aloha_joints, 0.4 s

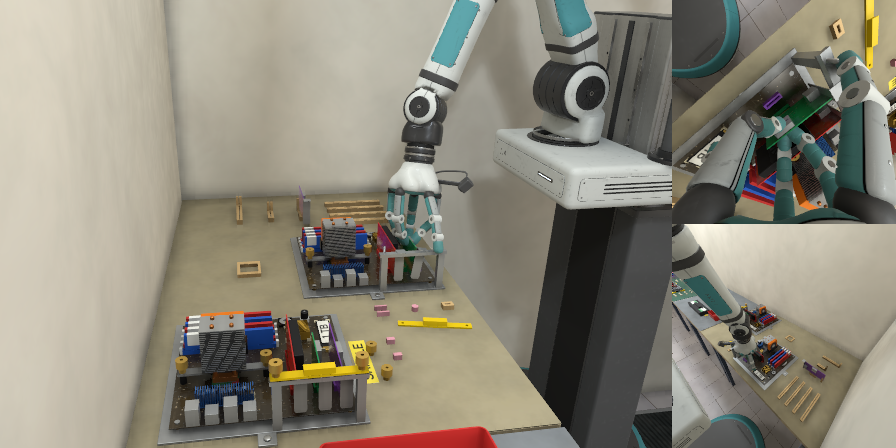R joints -7 16 141 48 18 -37, 422 106 872, 15 25 -96, 99 -4 15, 3, tips 0 -10 145, 90 -29 145, 6 7 146, -5 7 145, -89 -29 145. Torso joints 673. Base. Camera 761 1122 1332, -17 -91 -38, -98 18 1
[-0.131, 0.277, 2.463, 0.841, 0.314, -0.640, 0.02, 0.000, -0.010, 0.145, 0.090, -0.029, 0.145, 0.006, 0.007, 0.146, -0.005, 0.007, 0.145, -0.089, -0.029, 0.145, 0.673, 0.000, 0.000, 0.000]

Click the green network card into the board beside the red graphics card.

[-0.132, 0.266, 2.464, 0.796, 0.324, -0.594, 0.07, 0.000, 0.008, 0.132, 0.089, -0.029, 0.145, -0.005, -0.007, 0.133, 0.005, -0.007, 0.133, -0.089, -0.029, 0.145, 0.672, 0.000, 0.000, 0.000]
